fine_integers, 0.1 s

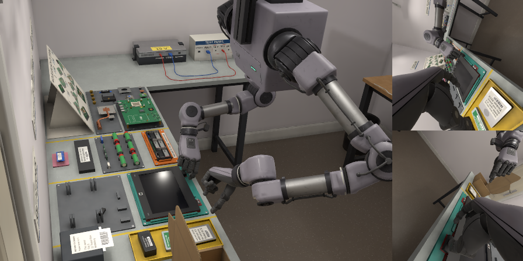R 243 -61 28, 26 -1 -96, 0 100 -1, 21, tips 13 21 123, 23 72 125, 5 43 74, -11 40 66, -27 38 59. L 268 229 136, 58 0 -82, 0 100 0, 49, tips 15 -3 125, 24 -90 126, 5 -43 75, -11 -40 67, -27 -38 60. Base. Camera 671 1178 978, -30 -81 -51, -95 32 5
24320,-6077,2840,-10,28763,-156,2109,1343,2147,12347,2270,7168,12522,500,4343,7413,-1132,4025,6610,-2707,3773,5948,26806,22916,13560,-8,25270,-18,4886,1474,-286,12462,2442,-8995,12569,500,-4348,7456,-1128,-3989,6656,-2704,-3762,5974,0,0,0

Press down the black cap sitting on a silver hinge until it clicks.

24328,-6019,1451,-59,28800,-25,2127,1462,2073,12428,2268,7175,12520,500,4345,7424,-1136,4020,6567,-2712,3771,5957,26840,23028,13588,-10,25269,-13,4897,1508,-238,12460,2458,-9012,12569,500,-4349,7466,-1129,-3988,6666,-2706,-3762,5983,20,3,1
